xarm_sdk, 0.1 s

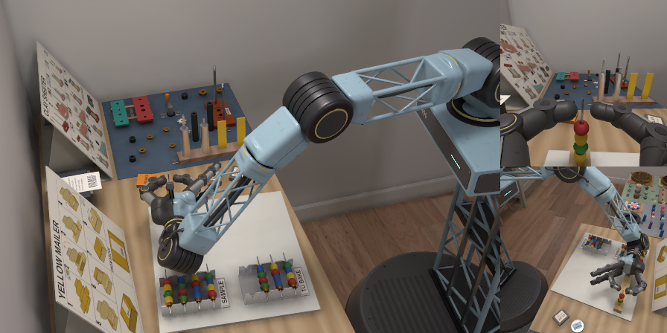R 849 -60 141, 3 -100 0, -100 -3 -1, 15, tips 0 -20 158, 30 124 157, 0 18 160, -30 125 157. Camera 841 1237 1228, -12 -76 -63, -99 16 0
arm.set_servo_cartesian([849.2, -60.0, 140.6, -96.2, -89.5, -171.8])
arm.set_gripper_position(83)
arm.move_thumb(0.0, -19.9, 158.0)
arm.move_index(30.3, 124.5, 157.0)
arm.move_middle(0.0, 18.2, 160.2)
arm.move_ring(-30.3, 124.7, 156.8)

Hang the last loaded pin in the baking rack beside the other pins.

arm.set_servo_cartesian([849.0, -63.9, 140.6, -100.7, -89.5, -167.4])
arm.set_gripper_position(85)
arm.move_thumb(0.0, -19.8, 158.0)
arm.move_index(30.3, 124.3, 156.7)
arm.move_middle(0.0, 18.3, 160.2)
